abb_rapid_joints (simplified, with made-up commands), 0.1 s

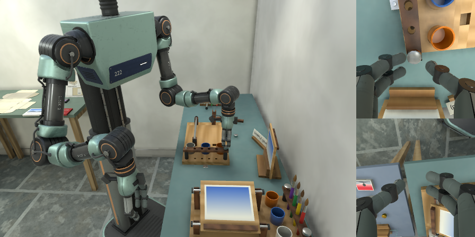R joints -2 26 118 28 -107 -104, 414 -320 192, 11 2 -99, -45 89 -3, 29, tips 0 -24 146, 12 23 146, -12 23 146. L joints 5 -1 102 -2 -107 -69, 437 230 123, -1 0 -100, -36 93 0, 28, tips 0 23 146, 12 -22 146, -12 -22 146. Torso joints 865. Base. Camera 832 -629 767, -54 69 -48, 81 59 -6
T_ROB_R: MoveAbsJ [-2.0,26.0,118.3,28.0,-106.7,-103.9], v10, fine, tool0;
T_ROB_R: g_MoveTo 29.3;
T_ROB_R: Set_thumb [0.0,-23.8,145.5];
T_ROB_R: Set_index [11.5,22.6,146.2];
T_ROB_R: Set_middle [-11.5,22.7,146.3];
T_ROB_L: MoveAbsJ [4.5,-1.5,102.0,-1.6,-106.7,-69.3], v10, fine, tool0;
T_ROB_L: g_MoveTo 27.8;
T_ROB_L: Set_thumb [0.0,23.3,145.7];
T_ROB_L: Set_index [11.5,-21.6,146.1];
T_ROB_L: Set_middle [-11.5,-21.7,146.3];
Set_torso [864.8];
Set_base [0.0,0.0,0.0];

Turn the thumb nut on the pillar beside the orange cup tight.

T_ROB_R: g_MoveTo 29.4;
T_ROB_R: Set_thumb [0.0,-23.9,145.5];
T_ROB_R: Set_index [11.5,22.7,146.1];
T_ROB_R: Set_middle [-11.5,22.8,146.3];
T_ROB_L: MoveAbsJ [4.0,-1.3,102.3,-1.3,-106.5,-42.7], v20, fine, tool0;
T_ROB_L: g_MoveTo 28.1;
T_ROB_L: Set_thumb [0.0,22.5,145.4];
T_ROB_L: Set_index [11.5,-21.7,146.1];
T_ROB_L: Set_middle [-11.5,-22.1,146.4];
